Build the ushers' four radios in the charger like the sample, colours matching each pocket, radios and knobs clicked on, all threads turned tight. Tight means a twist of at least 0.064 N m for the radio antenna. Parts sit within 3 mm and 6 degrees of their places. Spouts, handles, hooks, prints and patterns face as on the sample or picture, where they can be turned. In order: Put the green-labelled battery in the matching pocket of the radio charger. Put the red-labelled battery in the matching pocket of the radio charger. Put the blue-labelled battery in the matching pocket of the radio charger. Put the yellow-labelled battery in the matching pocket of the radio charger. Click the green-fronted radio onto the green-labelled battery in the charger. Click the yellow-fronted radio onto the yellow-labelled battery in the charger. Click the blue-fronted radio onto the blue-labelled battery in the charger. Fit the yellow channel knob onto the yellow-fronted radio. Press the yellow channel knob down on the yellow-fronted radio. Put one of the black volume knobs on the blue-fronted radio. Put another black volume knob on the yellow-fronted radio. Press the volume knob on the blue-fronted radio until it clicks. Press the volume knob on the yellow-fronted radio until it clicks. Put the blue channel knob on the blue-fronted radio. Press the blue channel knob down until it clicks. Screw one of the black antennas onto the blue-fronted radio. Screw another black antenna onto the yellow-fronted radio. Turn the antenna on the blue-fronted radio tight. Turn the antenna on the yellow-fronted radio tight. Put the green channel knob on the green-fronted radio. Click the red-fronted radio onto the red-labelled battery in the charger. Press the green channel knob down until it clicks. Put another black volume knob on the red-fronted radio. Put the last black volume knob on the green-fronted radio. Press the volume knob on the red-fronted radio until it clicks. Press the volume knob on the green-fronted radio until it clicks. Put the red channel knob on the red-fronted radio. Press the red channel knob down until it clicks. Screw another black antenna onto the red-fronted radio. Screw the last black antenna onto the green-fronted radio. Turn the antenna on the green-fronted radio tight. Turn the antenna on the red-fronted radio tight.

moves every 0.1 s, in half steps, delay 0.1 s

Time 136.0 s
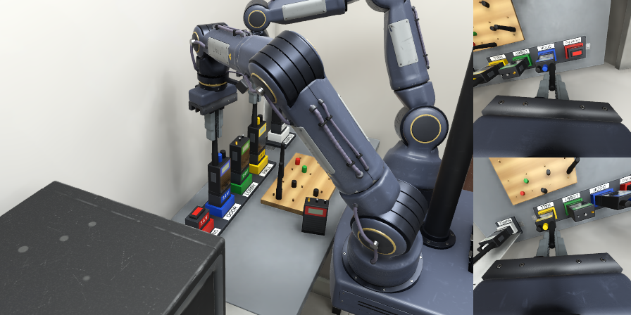C531 R514635539500600500438500422010e591560534 L488635488499600500432500427010e521566417

R502498498500524500500 L502500498500522500500
R502500498500562500500 L502500498500560500500
R502500498500588500500 L502500498500588500500e479514493
R502500498500598500500 L502500498500598500500
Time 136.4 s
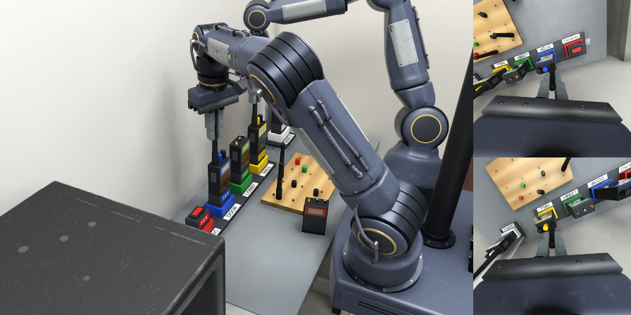C531 R514635539500600500417500444010e590559532 L488635488499600501413500450010e518568416

R502500498500596500500 L503500497498596500500
R502500498500598500500 L502500498498598502500
R502500498500598500500 L500500498500598502500
R502500498500598500500 L501500496500598500500e477520493
